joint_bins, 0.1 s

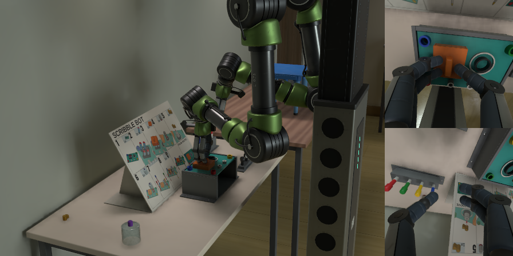R joints -13 -19 134 -38 -94 -103, 385 -215 959, 21 8 -97, -36 93 0, 35, tips 0 -27 146, 12 25 147, -12 25 146. L joints -30 -13 117 32 -84 123, 337 11 884, 0 3 -100, 1 -100 -3, 18, tips 0 17 144, 12 -18 146, -12 -18 146. Torso joints 694. Base. Camera -384 1571 1579, 42 -85 -32, -90 -43 -2

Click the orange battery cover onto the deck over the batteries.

135 138 115 134 137 113 71 128 128 128 128 128 128 128 128 128 128 128 132 127 125 132 54 128 129 129 128 127 128 128 128 128 128 128 128 128
